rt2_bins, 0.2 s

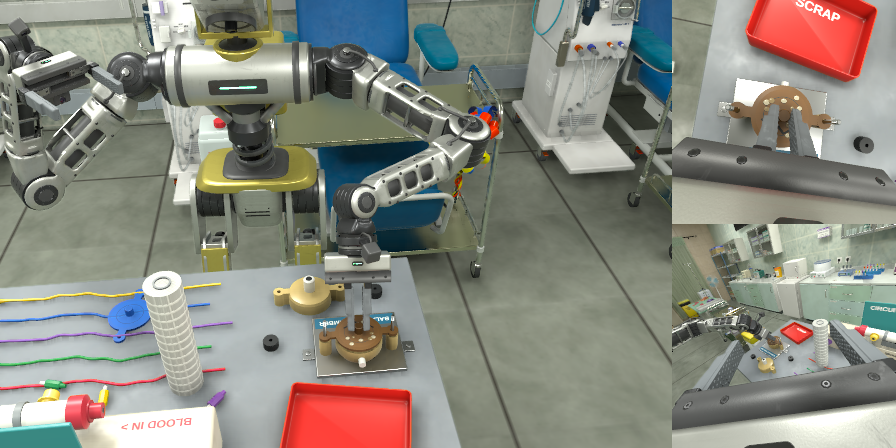R 326 -223 399, 65 75 -13, 75 -66 1, 110. L 542 218 70, 54 0 -84, 0 -100 0, 15. Camera 1296 166 867, -79 2 -61, 3 100 -2

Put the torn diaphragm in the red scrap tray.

0 128 128 128 128 128 128 0 128 129 130 128 128 128 254
